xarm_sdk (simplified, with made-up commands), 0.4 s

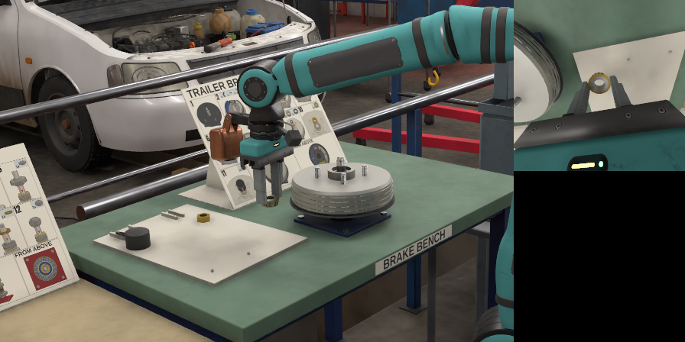R 527 74 909, 0 0 -100, 14 99 0, 38. Camera -313 1446 1466, 51 -81 -30, -85 -52 -5
arm.set_servo_cartesian([527.3, 73.8, 909.0, -180.0, 0.2, 171.8])
arm.set_gripper_position(296)

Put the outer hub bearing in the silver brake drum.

arm.set_servo_cartesian([498.4, -4.2, 984.7, -180.1, 0.2, 189.6])
arm.set_gripper_position(251)
